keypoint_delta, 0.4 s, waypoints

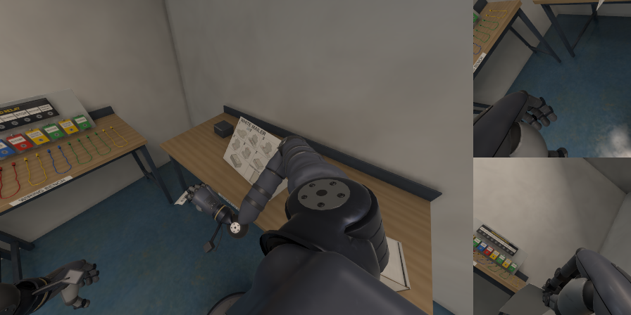R -184 519 342, -70 50 51, -40 -87 29, 0, tips 14 39 124, 21 48 125, 4 51 125, -13 47 121, -28 49 109. L -400 554 68, 11 97 -23, 39 -26 -88, 42, tips 15 -18 124, 21 -75 125, 4 -75 125, -13 -76 121, -28 -78 109. Base. Head -49 43. Camera 1532, 0 68 73, 100 0 0

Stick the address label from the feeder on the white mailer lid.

R499500501500501500500501500t501513495i500496497m501497499r500500500l500501500 L499501501500499499501499499t500500500i500500500m500500500r500500500l500500500 B412500495
